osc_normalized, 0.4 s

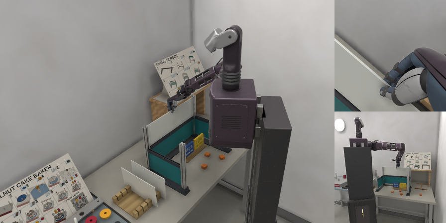R 377 -505 316, 12 15 -98, 93 -36 6, 0, tips 13 34 104, 18 44 105, 5 44 105, -11 41 102, -23 41 91. Base. Camera 73 937 1157, 19 -85 -50, -98 -18 -7

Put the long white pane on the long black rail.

[-0.001, -0.002, -0.045, 0.007, 0.008, -0.014, 1.00, 0.000, 0.000, 0.000, 0.000, 0.000, 0.000, 0.000, 0.000, 0.000, 0.000, 0.000, 0.000, 0.000, 0.000, 0.000, 0.000, 0.000, 0.000]
